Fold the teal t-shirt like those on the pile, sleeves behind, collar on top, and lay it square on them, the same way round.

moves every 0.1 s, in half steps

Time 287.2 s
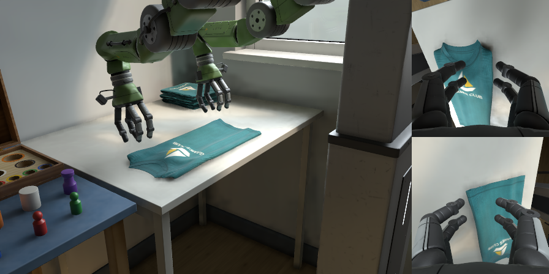C521 R511598567520596481562472427056t519464647i518536646m482536646r482464646e550523522 L454599500520596480435528570055t519536647i518465647m482464647r482535646e487521452

R502482464504528502500 L517482513506528500500
R501484458506528502500 L521482517506528502500
R503484452506528500500 L523482519506528502500
R503484450506528500500 L527484520506530500500
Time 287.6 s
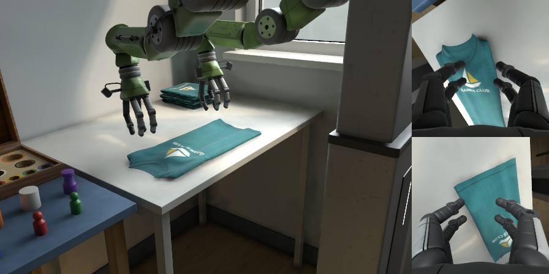C521 R511594559515597481546476415056t519464647i518536646m482536646r482464646e555527514 L458595504516597481451525583055t519535647i518465647m482464647r482535646e491521453

R503486446506530500500 L527486522506530500500
R502490444506530500500 L530486524506530500500
R500492444504530500500 L530488524506530502500
R500492444504530502500 L528490526508532501500
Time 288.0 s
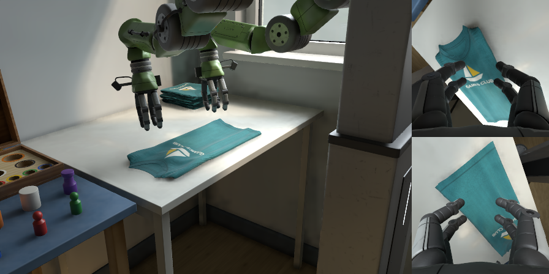C521 R511592547511598483527480406056t519464647i518536646m482536646r482464646e561531505 L464593509511598482470521593055t519535647i518465647m482464647r482535646e495521454

R501494448506530502500 L528492524508532499500
R503496450506530500500 L527494522508530499500
R503498452506530500500 L525498520508530501500
R501500454506532500500 L523500519508532501500
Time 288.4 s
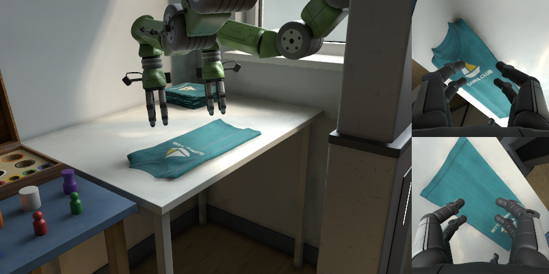C521 R511591537507599486505485401056t519464647i518536646m482536646r482464646e567534498 L469592515507599485492516598055t519535647i518465647m482464647r482535646e498521455

R501502456506530502500 L523500519506532500500
R501502458506530502500 L521500519506530500500
R501502458506530502500 L523502519508530499500
R501504458506528500500 L521504517508530501500
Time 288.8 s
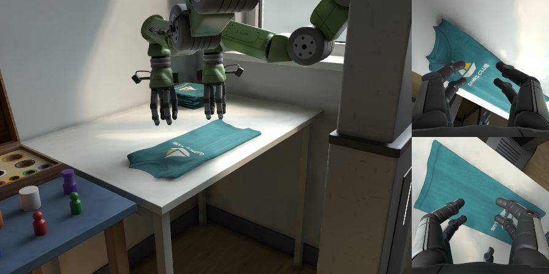C521 R511592530504599489486490402056t519464647i518536646m482536646r482464646e573537492 L473592519504599488512512599055t519535647i518465647m482464647r482535646e501521456

R501506460504528500500 L521504517508528501500
R501506460504528500500 L521506515506528500500
R502506462506526502500 L519506515506526500500
R502506462506524502500 L519506515506526502500
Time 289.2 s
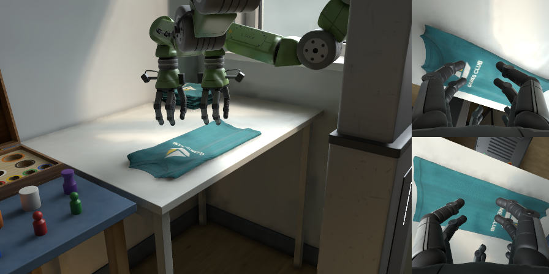C521 R511593522502600492466494406056t519464647i518536646m482536646r482464646e578539488 L477593523502600492533507594055t519535647i518465647m482464647r482535646e503522456

R502508464504524502500 L519508515506524502500
R500508468504522500500 L517508513506524500500
R500510470504522500500 L515508513506522500500
R500508470504520502500 L515508511506520500500
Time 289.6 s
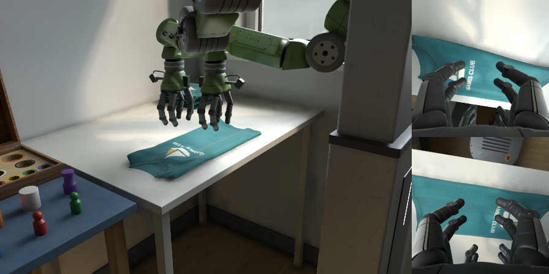C521 R511595514501600496449497414056t519464647i518536646m482536646r482464646e581540486 L481595527500600496550503586055t519535647i518465647m482464647r482535646e505522456

R502508472504518502500 L513508509504518500500
R502508476504516500500 L513506509504516502500
R501506480502514500500 L512506507504514502500
R500498498500500500500 L500498498500500500500
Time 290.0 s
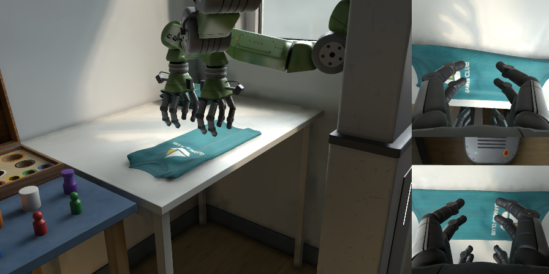C521 R511597509500600499439499421056t519464647i518536646m482536646r482464646e584540485 L484597529499600499560502580055t519535647i518465647m482464647r482535646e506523457

R500496506
hold
hold
L502498498
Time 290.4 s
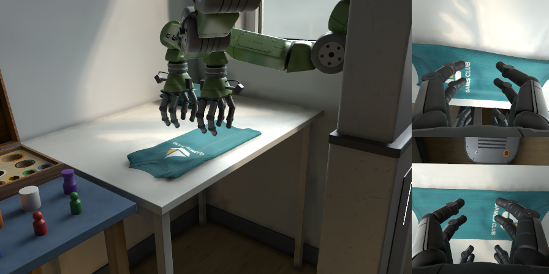C521 R511597510500600499441499419056t519464647i518536646m482536646r482464646e584540485 L483597528500600498558502581055t519535647i518465647m482464647r482535646e506523457

hold
R502500498502500502500 L502500498500502498500
R500502498504502504500 L500502498498502496500
R500506496504504506500 L500506500498502494500
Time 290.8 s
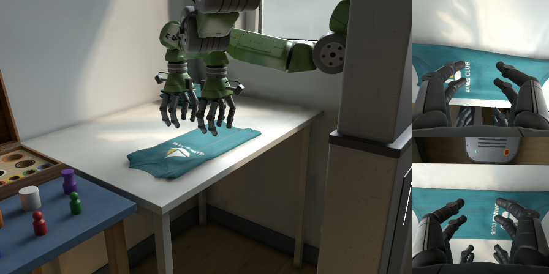C521 R511597510499600500441499419056t519464647i518536646m482536646r482464646e585540485 L483597528501600497559502581055t519535647i518465647m482464647r482535646e505522458

R500510496504504506500 L500510500498504494500
R498516496506504506500 L500514502498504494500
R498518496506504506500 L502518500498504494500
R498520496507504508500 L500520502498504494500
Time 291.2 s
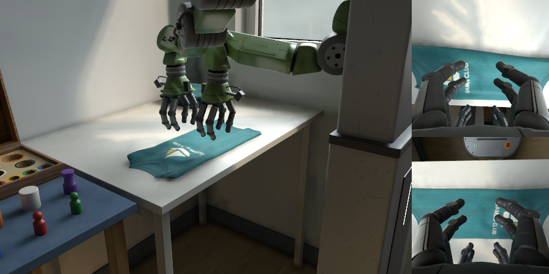C521 R511599510495600504438500421056t519464647i518536646m482536646r482464646e587541484 L483600529505600495561501579055t519535647i518465647m482464647r482535646e504520461

R496524496505502508500 L502522502498504494500
R496526496504502506500 L502522504498504494500
R496524496504502504500 L502524504
R498524496 L500524502
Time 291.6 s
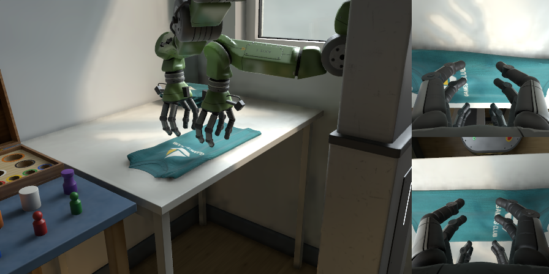C521 R510605510491599507437500423056t519464647i518536646m482536646r482464646e589542484 L484605530509599492563500577055t519535647i518465647m482464647r482535646e501517466

R496524498 L502524500
R498524498 L502522500500500500500
R500522498 L502520498
R502518498 L500516498
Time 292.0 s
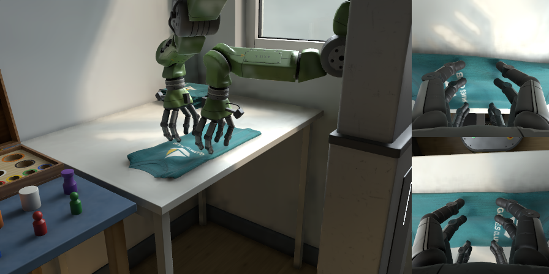C521 R509611510491599508437500423056t519464647i518536646m482536646r482464646e589542484 L484611530509599492563500577055t519535647i518465647m482464647r482535646e500515469

R500514498 L500514498
R500512498 L500510498
R500508498 L502506496
R502504498 L502504496
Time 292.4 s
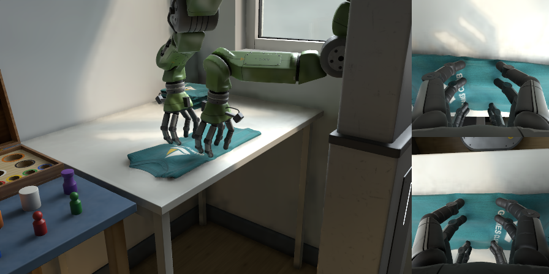C521 R509613510491599508437500422056t519464647i518536646m482536646r482464646e588543484 L484613531509599492563500577055t519535647i518465647m482464647r482535646e500513471

Li500499500
Lt500501500
hold
Rt500501500 Li500499500
hold
hold
Ri500500501
hold
Li500498500
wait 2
Lt499500501
hold
Li500498501
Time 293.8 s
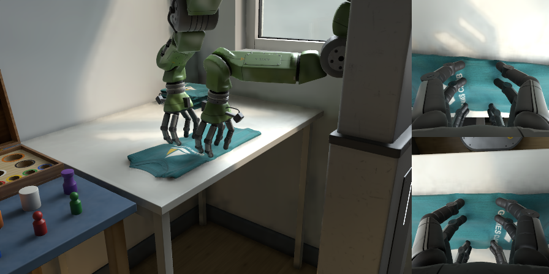C521 R509613510491599507437500422056t518464646i518536647m482536646r482464646e588543484 L484613531509599493563500577056t518536647i518464647m482464647r482535646e499513472

hold
Lt500501500
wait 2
Lt501501500
hold
Rt500505500i500495500m500496500r500504500 Lt500495499i500504500m500505499r500496500
Rm500495500r500505500 Li500505500m500505500r500495500
R502504498t500505500i500495500 L500502496t500495500i500505500m500505500
Rt500505500i500495500m500495500r500505500 Lt500496500i500505500m500505500r500495500
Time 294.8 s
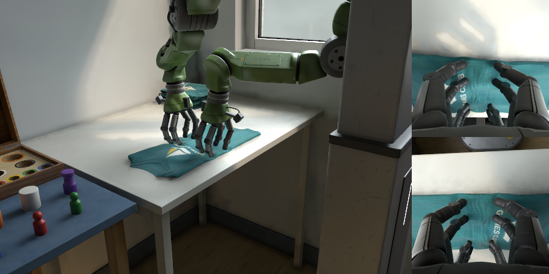C521 R509613510491599508437500423049t518468647i518533647m482532646r482468646e588543484 L484613531509599492563500577049t518532646i518467646m482469647r482532646e499512472

Rt500505500i500495500m500495500r500505500 Lt500496500i500505500m500505500r500495500
Rt500505500i500495500m500495500r500505500 Lt500495500i500505500m500505500r500495500
Rt500505500i500495500m500495500r500505500 Lt500495500i500505500m500505500r500495500
Rt500505500i500495500m500495500r500505500 Lt500495500i500505500m500505500r500495500
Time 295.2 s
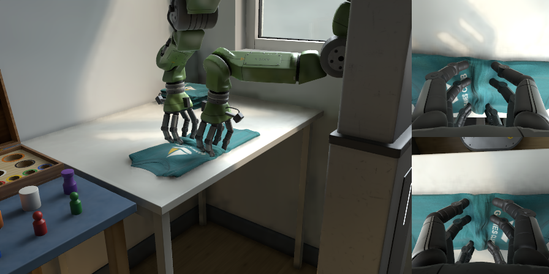C521 R509613510491599508437500423040t518474647i518529647m482526646r482474646e588543484 L484613531509599492563500577038t518526646i518472646m482475647r482525646e499512472

Rt500505500i500495500m500495500r500505500 Lt500495500i500505500m500505500r500495500
Rt500505500i500495500m500495500r500505500 Lt500495500i500505500m500505500r500495500
Rt500505500i500495500m500495500r500505500 Lt500495500i500505500m500505500r500495500
Rt500505500i500495500m500495500r500504500 Lt500495500i500504500m500505500r500495500
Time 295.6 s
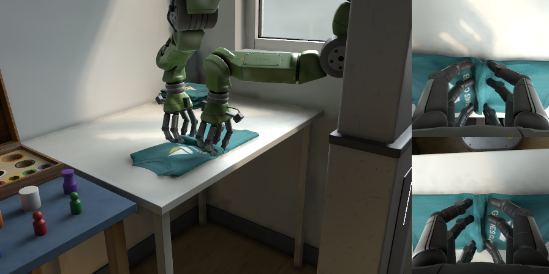C521 R509613510491599508437500423031t518478647i518525646m482521646r482479646e588543484 L484613531509599492563500577029t518521647i518476646m482479647r482520646e499512472

Rt500505500i500495500m500495500r500505500 Lt500495500i500504500m500505500r500495500
Rt500505500i500495500m500495500r500505500 Lt500495500i500504500m500505500r500495500
Rt500505500i500495500m500495500r500505500 Lt500495500i500504500m500506500r500495500
Rt500505500i500495500m500495500r500505500 Lt500495500i500504500m500506500r500495500
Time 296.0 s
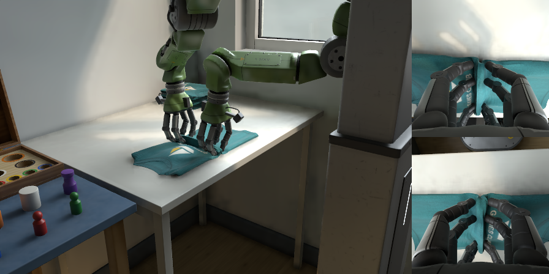C521 R509613510491599508437500423021t518484647i518521647m482515647r482484647e588543484 L484613531509599493563500577020t518516647i518480646m482485647r482515647e499512472

Rt500505500i500495500m500495500r500505500 Lt500495500i500504500m500506499r500495500
Rt500505500i500495500m500495500r500505500 Lt500495500i500504500m500506499r500495500
Rt500505500i500495500m500495500r500505500 Lt500495500i500504501m500506500r500494500
Rt500505500i500495500m500494500r500506500 Lt500494500i500505501m500506500r500494500
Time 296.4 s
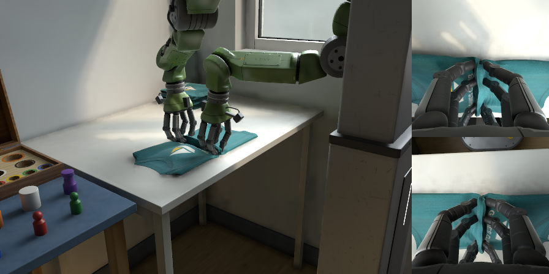C521 R509613510491599508437500423012t518489647i518517647m482511647r482488647e588543484 L484613531509599493563500577012t518511647i518483647m482489647r482511647e499512472

Rt500505500i500495500m500494500r500506500 Lt500494499i500505500m500506499r500493499
Rt500505500i500494500m500493499r500508499 Lt500494499i500507499m500508498r500492498
Rt500505500i500494500m500492499r500509499 Lt500494499i500507499m500504498r500493498
Rt500501499i500493499m500496498r500505498 Lt500498499i500503499r500495498
Rt500512495i500483493m500481491r500520490 Lt500488494i500519492m500521490r500479490
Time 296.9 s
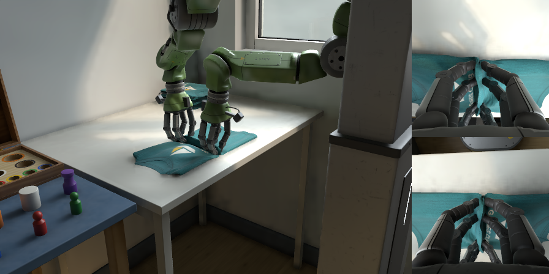C521 R509613510491599508437500423006t518493648i518514648m482509649r482490649e588543484 L484613531509599493563500577006t518507648i518485648m482489648r482510648e499512472

Rt500525486i500465480m500463477r500538476 L502504494500500498500t500475485i500536479m500538477r500462476
Rt500535476i500454465m500451460r500550459 Lt500466476i500547465m500549460r500451459
Rt500534476i500453464m500451459r500551458
hold
Lm500548461
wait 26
R502498498 L502498496
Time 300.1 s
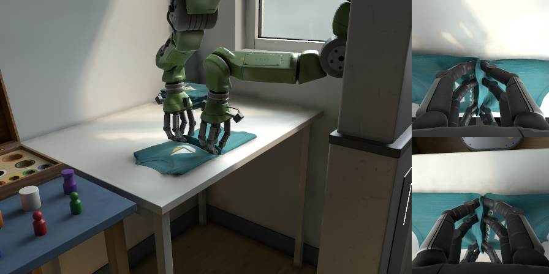C521 R509613510491599508437500423002t518495646i518512647m482508648r482491648e588543484 L484613531509599493563500577002t518505646i518487646m482491647r482508648e499512472

R502492498 L502490496
R502486498 L502484496
R502482498 L502480496
R502478498 L502478496
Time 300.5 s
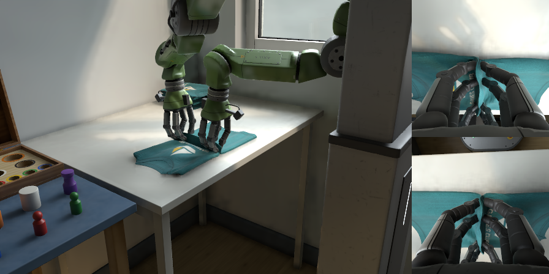C521 R509611510491599508437500422002t518495646i518512647m482508648r482491648e589542484 L484611531510599492563500577002t518505646i518487646m482491647r482509648e500515469

R502476496 L502476496
R500474496 L502472496
R500474498 L502472496
R500472500 L502470498
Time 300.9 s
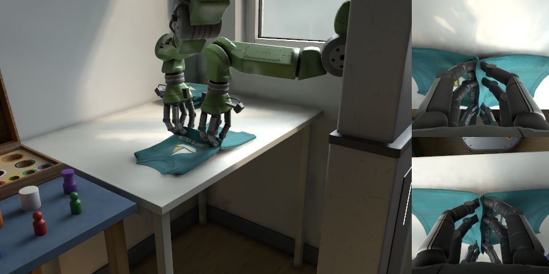C521 R509605510491599508437500422002t518495646i518512647m482508648r482491648e589542484 L484605530509599493563500577002t518505646i518487646m482491647r482509648e501517466

R500470498 L502468498
R500468498 L500466498
R500466498 L500468496
R500464498 L500466496
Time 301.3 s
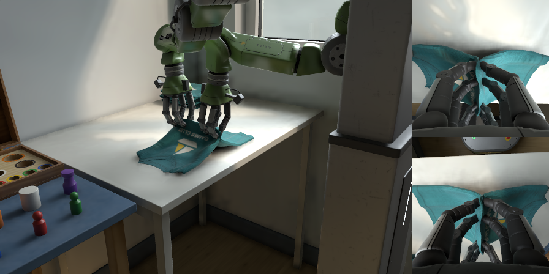C521 R509599510491599508437500422002t518495646i518512647m482508648r482491648e589541484 L484599530509599493563500577002t518505646i518487646m482491647r482509648e502517464

R502464498 L502464498
R500464498 L502462498
R500464498 L502464498
R500462498 L500462498
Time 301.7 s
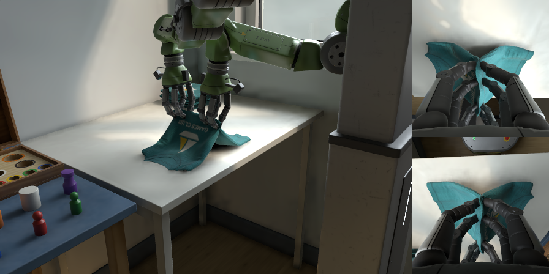C521 R509591510491599508437500423002t518495646i518512647m482508648r482491648e588540484 L484591530510599493563500577002t518505646i518487646m482491647r482509648e502517463

R502462496 L500462498
R502462498 L500462496
R500462498 L502460496
R500462498 L502460496
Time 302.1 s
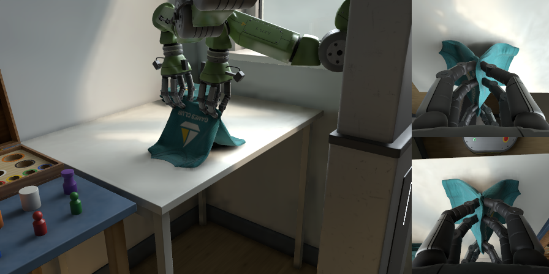C521 R509584510491599508437500422002t518495646i518512647m482508648r482491648e587539484 L484585530510599493563500577002t518505646i518487646m482491647r482509648e503515462

R500462498 L500460498
R500462498 L500462498
R500462498 L500462498
R502462498 L502462498
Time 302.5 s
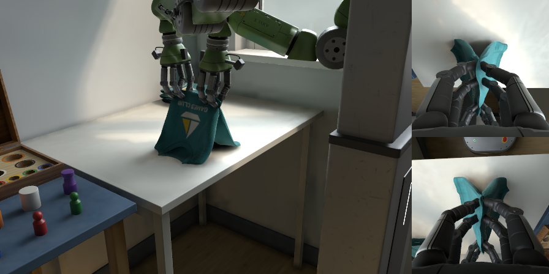C521 R509575510491599508437500423002t518495646i518512647m482508648r482491648e585537485 L484576530510599493563500577002t518505646i518487646m482491647r482509648e503513462

R502462498 L502462498
R500462498 L502462498
R500464496 L500464498
R500466496 L500464498
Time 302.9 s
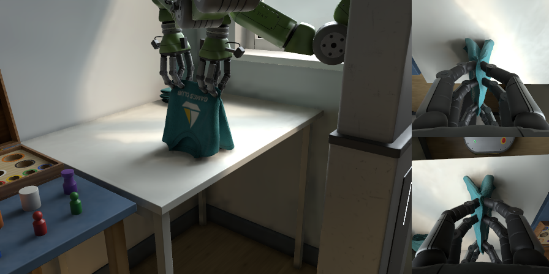C521 R509568510491599508437500423002t518495646i518512647m482508648r482491648e584535485 L484568530510599493563500577002t518505646i518487646m482491647r482509648e503510462

R500466498 L500466496
R502468498 L502468496
R502468498 L502468496
R500470498 L502468498
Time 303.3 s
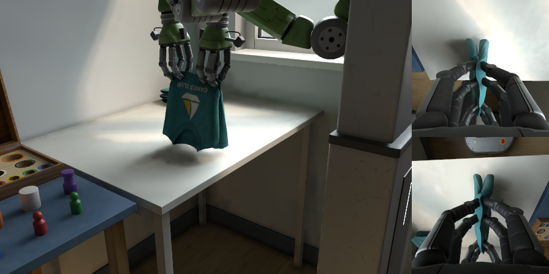C521 R509562510491599508437500423002t518495646i518512647m482508648r482491648e582531486 L484562530510599493563500577002t518505646i518487646m482491647r482509648e503507462

R500472498 L500470498
R500474496 L500474498
R502476498 L500474498
R502478498 L502478498
